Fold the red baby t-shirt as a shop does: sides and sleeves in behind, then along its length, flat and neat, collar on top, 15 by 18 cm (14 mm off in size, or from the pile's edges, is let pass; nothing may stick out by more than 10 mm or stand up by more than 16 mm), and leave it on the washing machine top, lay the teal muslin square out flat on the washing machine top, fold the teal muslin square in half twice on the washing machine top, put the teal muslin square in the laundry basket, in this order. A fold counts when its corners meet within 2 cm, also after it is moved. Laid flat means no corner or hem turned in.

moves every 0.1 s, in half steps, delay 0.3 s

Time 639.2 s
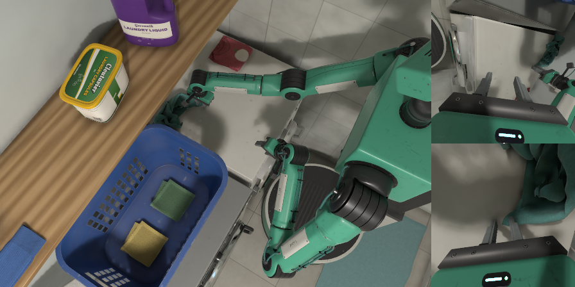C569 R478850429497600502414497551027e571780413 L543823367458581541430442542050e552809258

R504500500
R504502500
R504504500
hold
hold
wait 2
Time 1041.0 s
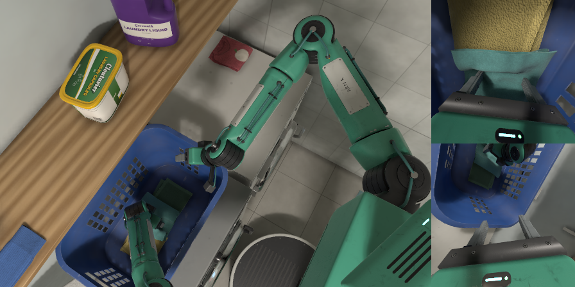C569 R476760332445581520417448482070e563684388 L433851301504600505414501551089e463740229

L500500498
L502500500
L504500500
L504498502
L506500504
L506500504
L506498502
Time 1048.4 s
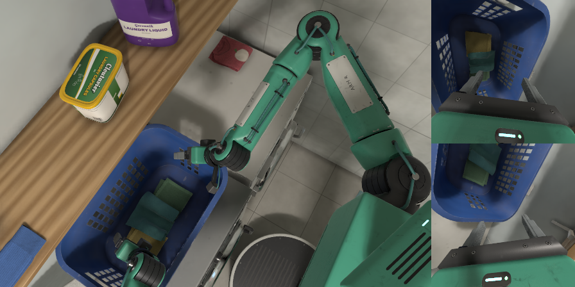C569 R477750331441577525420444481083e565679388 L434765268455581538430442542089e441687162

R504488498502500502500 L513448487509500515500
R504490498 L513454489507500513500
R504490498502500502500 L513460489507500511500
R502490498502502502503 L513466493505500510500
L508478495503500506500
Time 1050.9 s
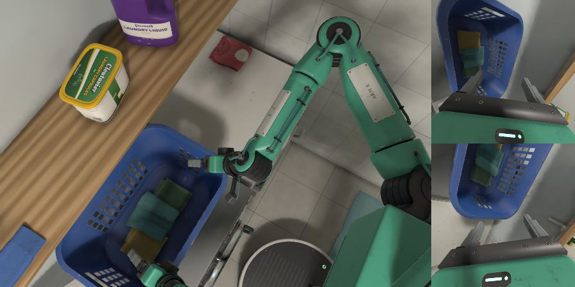C569 R496746320439574526421442480090e585678376 L456746253441566546442426534089e464683140

hold
hold
hold
L502498498
hold
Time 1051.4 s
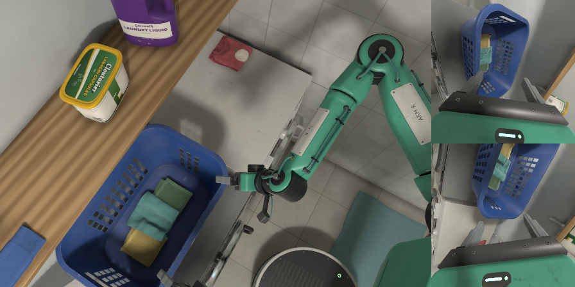C569 R509746312439574526421442480090e595678370 L469746245441566546442426534089e474684135

hold
hold
hold
hold
hold
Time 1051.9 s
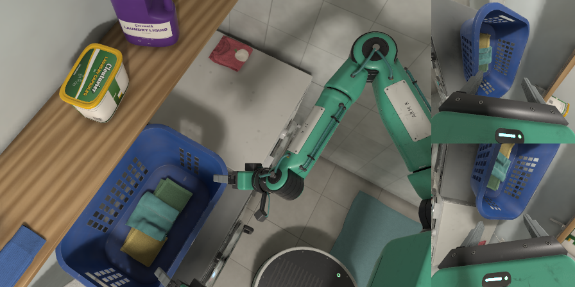C569 R508746312439574526421442480090e595678370 L469746245441566546442426534089e474683134

hold
hold
hold
hold
hold
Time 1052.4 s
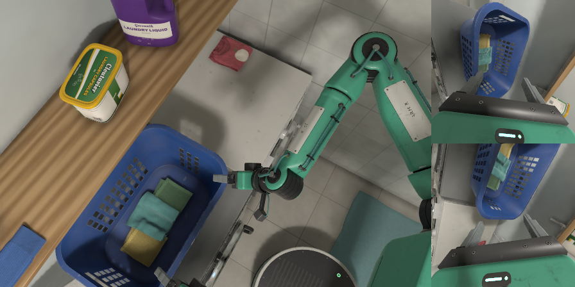C569 R508746313439575526421442480090e595678370 L468746245441567546442426534089e474683134

hold
hold
hold
hold
hold
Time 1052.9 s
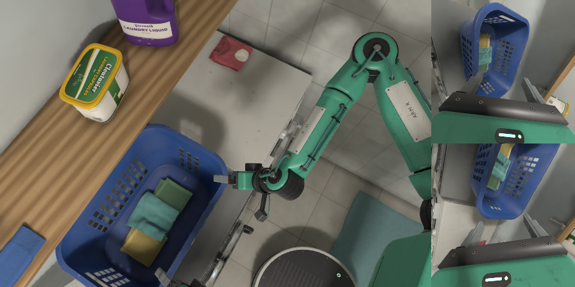C569 R508746313439575526421442480090e595678370 L468746245441567546442426534089e474683134

hold
hold
hold
hold
hold
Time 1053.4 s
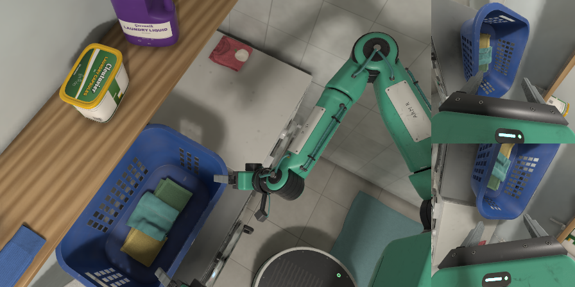C569 R508746313439575526421442480090e595678370 L468746245441567546442426534089e474683134

done
